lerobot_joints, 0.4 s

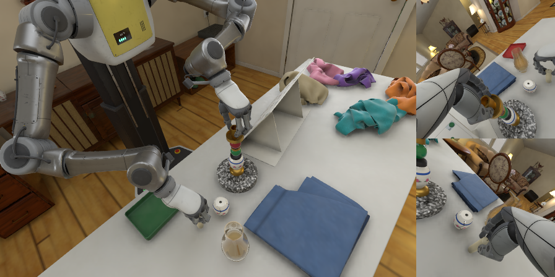R joints 12 49 -34 103 25 -53 38, 595 -365 865, 0 0 -100, 99 10 0, 14, tips 16 33 134, 25 62 135, 6 64 135, -11 47 61. L joints 70 20 -80 100 34 -77 81, 613 -127 1031, 0 2 -100, -95 32 1, 22, tips 15 -31 134, 25 -68 135, 6 -69 135, -11 -43 69. Torso joints 864. Camera 848 -564 1492, -44 56 -70, 85 51 -12
{"right_j1.pos": 11.7, "right_j2.pos": 49.1, "right_j3.pos": -33.6, "right_j4.pos": 103.4, "right_j5.pos": 24.9, "right_j6.pos": -53.2, "right_j7.pos": 37.9, "right_grip.pos": 13, "right_thumb_x.pos": 15.7, "right_thumb_y.pos": 33.0, "right_thumb_z.pos": 134.2, "right_index_x.pos": 25.3, "right_index_y.pos": 62.0, "right_index_z.pos": 135.2, "right_middle_x.pos": 6.4, "right_middle_y.pos": 64.1, "right_middle_z.pos": 135.1, "right_ring_x.pos": -10.8, "right_ring_y.pos": 46.7, "right_ring_z.pos": 60.8, "left_j1.pos": 70.4, "left_j2.pos": 19.7, "left_j3.pos": -80.5, "left_j4.pos": 100.1, "left_j5.pos": 34.0, "left_j6.pos": -77.4, "left_j7.pos": 81.4, "left_grip.pos": 21, "left_thumb_x.pos": 15.3, "left_thumb_y.pos": -30.7, "left_thumb_z.pos": 133.6, "left_index_x.pos": 25.5, "left_index_y.pos": -68.5, "left_index_z.pos": 135.2, "left_middle_x.pos": 6.3, "left_middle_y.pos": -69.3, "left_middle_z.pos": 134.8, "left_ring_x.pos": -10.7, "left_ring_y.pos": -43.3, "left_ring_z.pos": 69.2, "t1.pos": 863.9}

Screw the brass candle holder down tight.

{"right_j1.pos": 11.7, "right_j2.pos": 49.0, "right_j3.pos": -33.6, "right_j4.pos": 103.2, "right_j5.pos": 24.9, "right_j6.pos": -53.0, "right_j7.pos": 37.8, "right_grip.pos": 0, "right_thumb_x.pos": 12.7, "right_thumb_y.pos": 41.1, "right_thumb_z.pos": 132.2, "right_index_x.pos": 25.0, "right_index_y.pos": 58.1, "right_index_z.pos": 134.3, "right_middle_x.pos": 6.3, "right_middle_y.pos": 60.7, "right_middle_z.pos": 134.3, "right_ring_x.pos": -10.8, "right_ring_y.pos": 46.8, "right_ring_z.pos": 60.8, "left_j1.pos": 76.9, "left_j2.pos": 27.7, "left_j3.pos": -85.0, "left_j4.pos": 97.4, "left_j5.pos": 62.0, "left_j6.pos": -42.8, "left_j7.pos": 27.4, "left_grip.pos": 6, "left_thumb_x.pos": 16.1, "left_thumb_y.pos": -43.0, "left_thumb_z.pos": 130.5, "left_index_x.pos": 24.6, "left_index_y.pos": -61.8, "left_index_z.pos": 133.4, "left_middle_x.pos": 6.2, "left_middle_y.pos": -63.4, "left_middle_z.pos": 132.9, "left_ring_x.pos": -10.7, "left_ring_y.pos": -43.3, "left_ring_z.pos": 65.4, "t1.pos": 865.1}
